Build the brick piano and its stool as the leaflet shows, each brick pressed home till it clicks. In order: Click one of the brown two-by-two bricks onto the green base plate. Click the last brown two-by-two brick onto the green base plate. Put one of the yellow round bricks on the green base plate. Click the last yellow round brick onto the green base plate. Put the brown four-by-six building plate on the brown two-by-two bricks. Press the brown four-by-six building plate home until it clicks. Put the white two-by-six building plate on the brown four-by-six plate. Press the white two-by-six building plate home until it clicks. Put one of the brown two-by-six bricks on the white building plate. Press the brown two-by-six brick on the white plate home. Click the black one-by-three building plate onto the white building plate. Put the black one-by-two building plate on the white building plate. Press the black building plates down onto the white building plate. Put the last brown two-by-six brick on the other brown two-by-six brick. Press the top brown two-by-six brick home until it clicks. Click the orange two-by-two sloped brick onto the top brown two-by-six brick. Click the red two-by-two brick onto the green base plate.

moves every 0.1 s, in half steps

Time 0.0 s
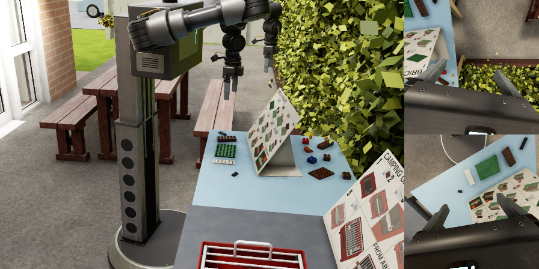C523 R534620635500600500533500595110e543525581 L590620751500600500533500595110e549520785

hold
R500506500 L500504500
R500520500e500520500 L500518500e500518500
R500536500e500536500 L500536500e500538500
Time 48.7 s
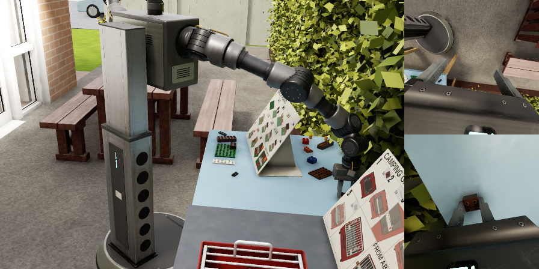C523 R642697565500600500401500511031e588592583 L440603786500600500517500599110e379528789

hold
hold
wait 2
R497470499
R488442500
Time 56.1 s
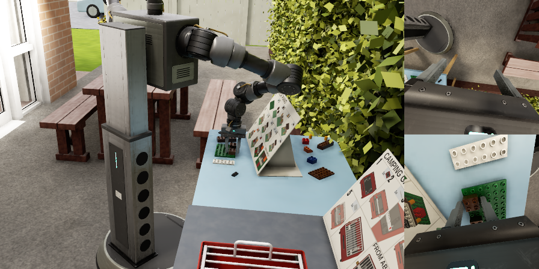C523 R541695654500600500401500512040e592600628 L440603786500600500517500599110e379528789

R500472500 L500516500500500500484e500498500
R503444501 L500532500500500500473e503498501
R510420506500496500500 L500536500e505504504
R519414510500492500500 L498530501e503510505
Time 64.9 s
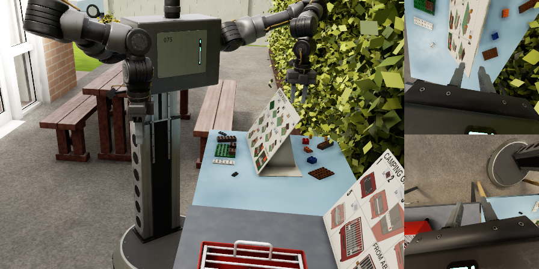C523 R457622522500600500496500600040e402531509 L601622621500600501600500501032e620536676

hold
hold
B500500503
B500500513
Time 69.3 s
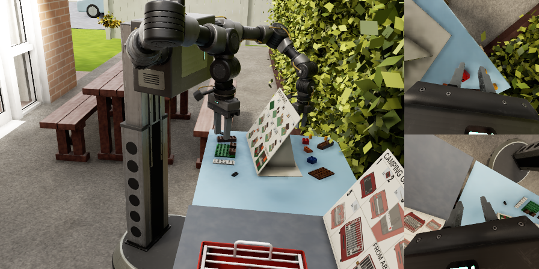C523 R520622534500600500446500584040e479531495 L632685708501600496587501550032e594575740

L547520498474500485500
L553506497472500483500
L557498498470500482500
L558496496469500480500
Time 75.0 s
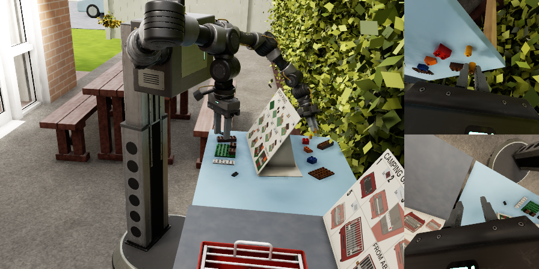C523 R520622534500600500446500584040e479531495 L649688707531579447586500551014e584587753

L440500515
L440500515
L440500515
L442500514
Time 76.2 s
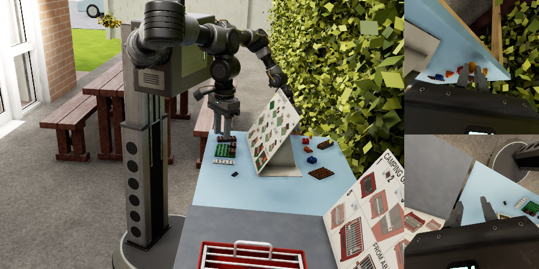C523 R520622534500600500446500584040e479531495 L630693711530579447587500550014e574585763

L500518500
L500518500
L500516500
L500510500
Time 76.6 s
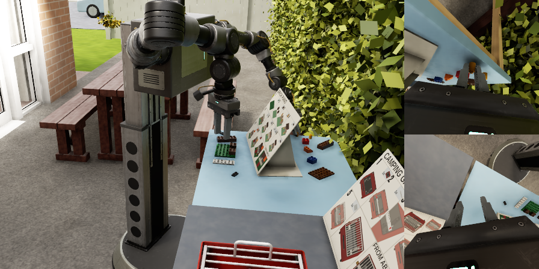C523 R520622534500600500446500584040e479531495 L630696711530579447587501550014e575588762

hold
hold
hold
L500500500500500500517
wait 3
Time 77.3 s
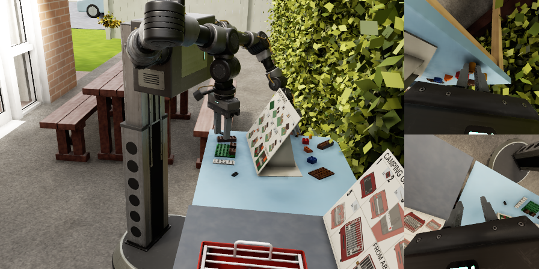C523 R520622534500600500446500584040e479531495 L630696712530579447587500550015e575588762

hold
hold
hold
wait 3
L500494500512500508500e513482493
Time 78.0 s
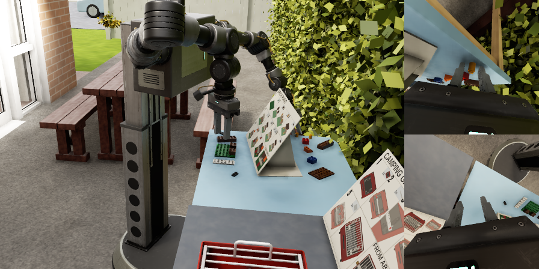C523 R520622534500600500446500584040e479531495 L630696712530579447587501550031e575588762

L500486500526500515500
L502478498532500518500
L500480498535500519500
L500480498535500519500
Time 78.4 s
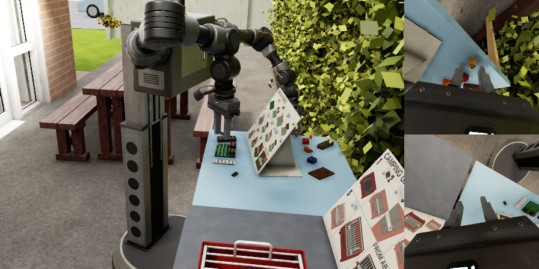C523 R520622534500600500446500584040e479531495 L630693711520592465586500550031e580583759

L500478500535500521500
L498478502535500521500
L498478500535500521500
L498478500535500519500
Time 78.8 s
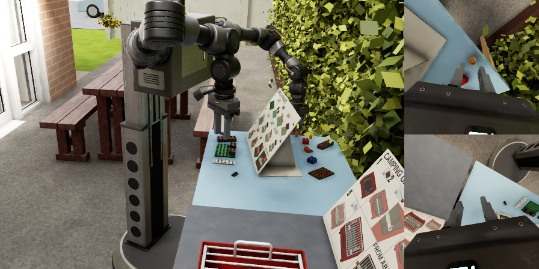C523 R520622534500600500446500584040e479531495 L630689712507599487586501551031e587579751

L500478500532500518500
L500484500523500512500
L500492500
hold
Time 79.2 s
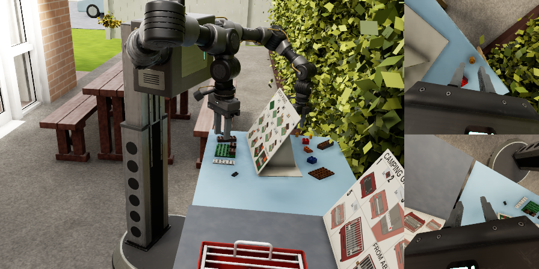C523 R520622534500600500446500584040e479531495 L630686712500600500586500551031e593578742

hold
hold
hold
hold
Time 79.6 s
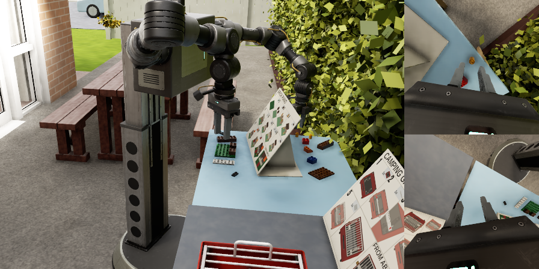C523 R520622534500600500446500584040e479531495 L630686712500600500586500551031e593578742

hold
L500516500500514500506
L500532502500524500500
L498540502500522502500e508516480
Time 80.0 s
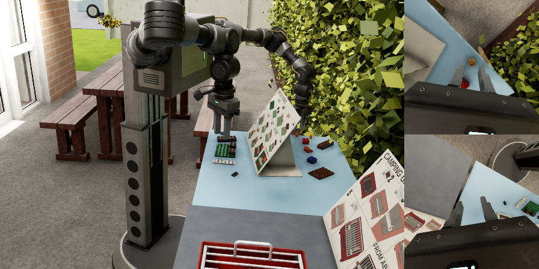C523 R520622534500600500446500584040e479531495 L630690712500600500591500542031e593579741

L500536500500512500500e505514485
L500532498e507518484
L498528500
L500518500
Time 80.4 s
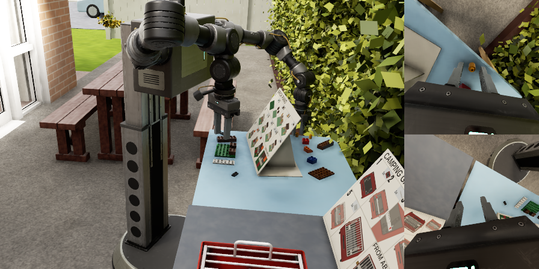C523 R520622534500600500446500584040e479531495 L630696712500600500592500539037e595583738

hold
L500500500
hold
hold
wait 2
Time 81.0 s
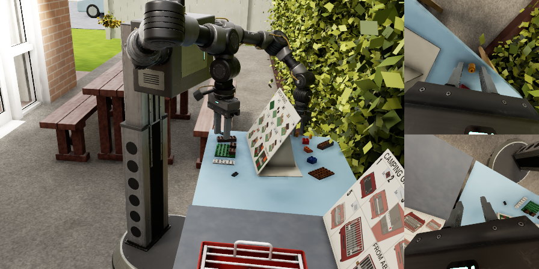C523 R520622534500600500446500584040e479531495 L630697712500600500592500539037e595583738

L500500500500500500462
hold
hold
hold
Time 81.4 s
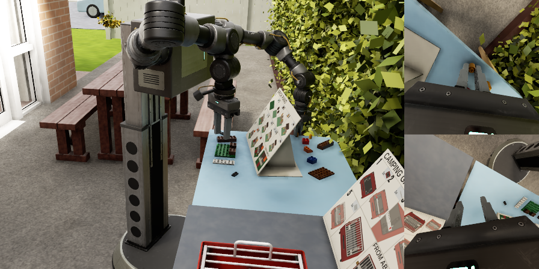C523 R520622534500600500446500584040e479531495 L630697712500600500592500539015e595583738

hold
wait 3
L498470502
L496442509
L484430530500508500500
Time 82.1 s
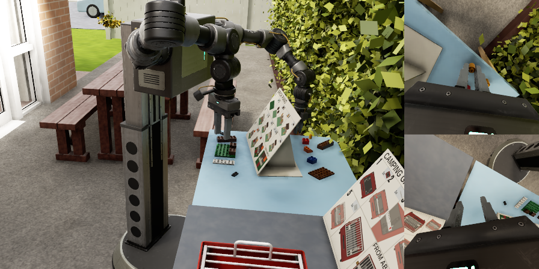C523 R521622534500600500446500584040e479531495 L630691713500600500592500539014e594580741

L466442554500516502500
L446458564500522502500
L433472561500524500500
L424482549500524500500
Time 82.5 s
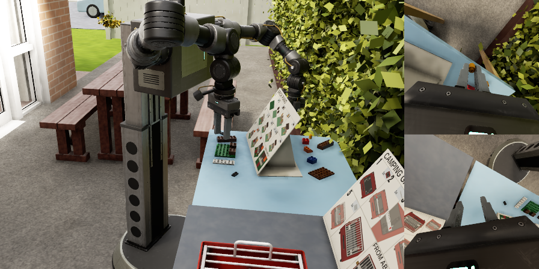C523 R520622534500600500446500584040e479531495 L620682724500600500597500526014e585573755

L421486535500524500500
L429490521500520502500e460488543
L439492513500516502500e470488531
L433494510500518502500
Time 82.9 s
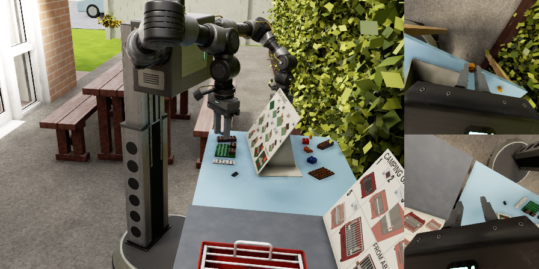C523 R520622534500600500446500584040e479531495 L606680729500600500599500512014e576571764

L414494510500524500500
L399494507500528500500
L400494499500528500500
L410496492498526500500
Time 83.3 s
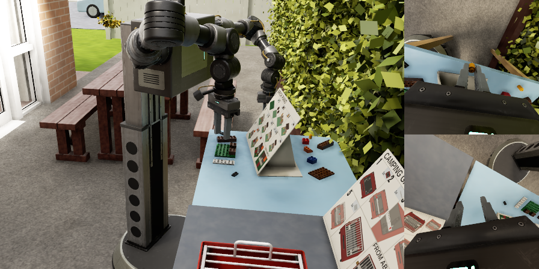C523 R520622534500600500446500584040e479531495 L588679730500600501600500495014e567571772

L428498487498524500500
L435500481500522502500
L439502474500522502500
L436506458500524502500
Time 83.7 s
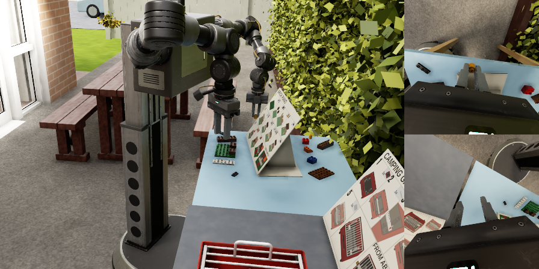C523 R520622534500600500446500584040e479531495 L574679726500600500598500479014e564571774

L434508440500528500500e544526464
L439510425500534500500
L450510419498536500500
L462510416498536500500
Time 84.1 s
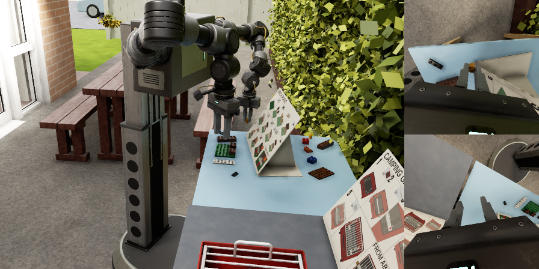C523 R520622534500600500446500584040e479531495 L563680713500600500591500458014e576578764

L469510423500532500500
L478510433500524500500
L483510440500520500500
L481510430500524502500
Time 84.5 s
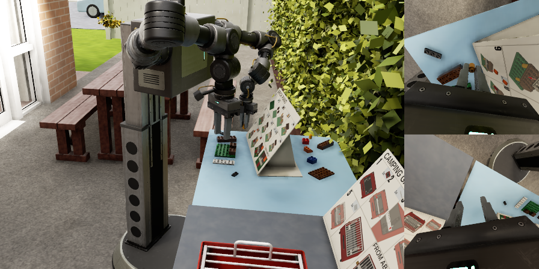C523 R520622534500600500446500584040e479531495 L558682699500600500581500442014e589586746

L478512415500532500500
L478512406500536500500
L476512407502534500500e545532335
L478510417502522500500e528522351
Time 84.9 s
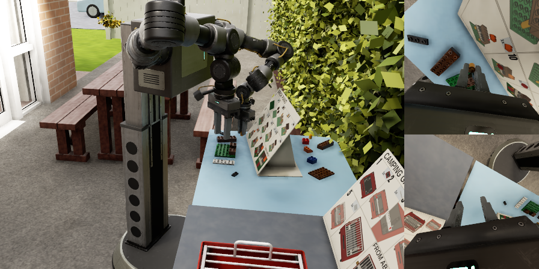C523 R520622534500600500446500584040e479531495 L554685681500600500566500425014e599594717

L480508426500514500500e514514374
L481504437500508500500
L477500441500508500500e502502393
L463492438500514500500e493500369
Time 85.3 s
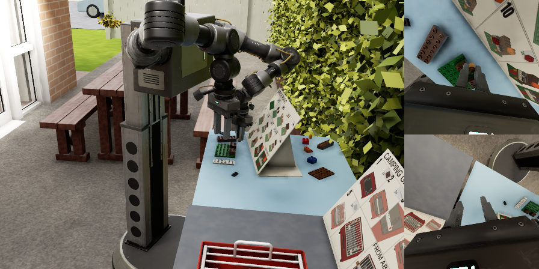C523 R520622534500600500446500584040e479531495 L549686668500600501560501420014e601596693

L444484436500522500500e479500343
L428478440500528500500e462488318
L428476448500530500500e449480325
L439492462500524500500
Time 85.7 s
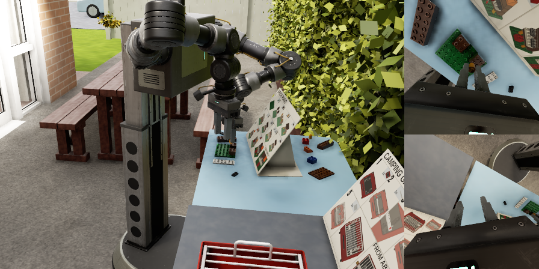C523 R520622533500600500446500584040e479531495 L537682656500600500546500411014e595594661

L456512475500516500500
L477532487500508500500
L491538494
L498526498
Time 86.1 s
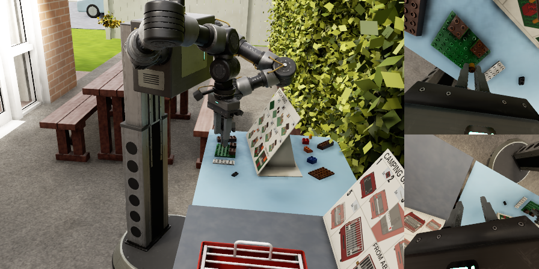C523 R520622534500600500446500584040e479531495 L531687652500600501539501408014e589599653

L500510500
hold
hold
hold
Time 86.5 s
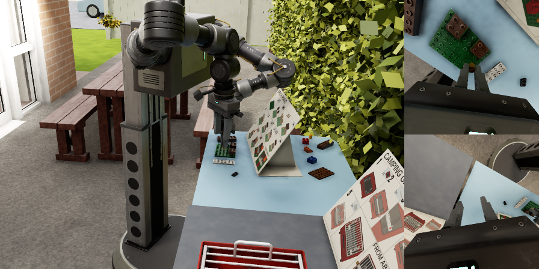C523 R520622534500600500446500584040e479531495 L531688652500600501539500408014e590600654

hold
hold
L496508503
L495518505
L495524505
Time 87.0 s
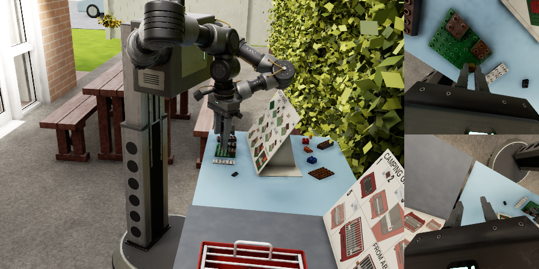C523 R520622534500600500446500584040e479531495 L531690653500600501539501408014e589602655

L499522504
L500514502
hold
hold
hold
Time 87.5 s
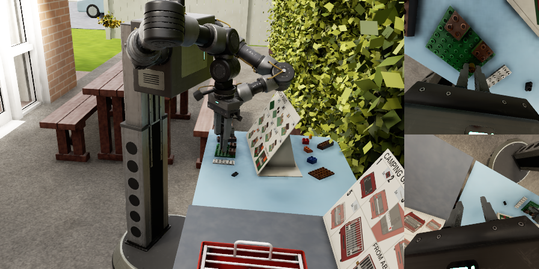C523 R520622534500600500446500584040e479531495 L531693653500600501539500408014e589605657

hold
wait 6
L500504500
hold
L500506500
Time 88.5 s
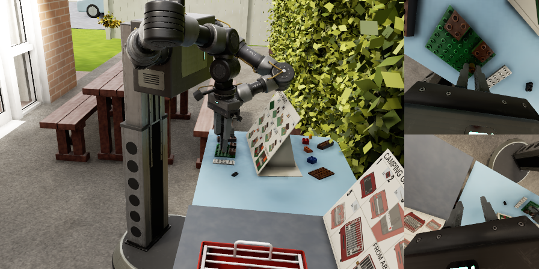C523 R520622534500600500446500584040e479531495 L530693653500600501539500408014e589605657

L500504500
L500506500
L500504500
L500506500
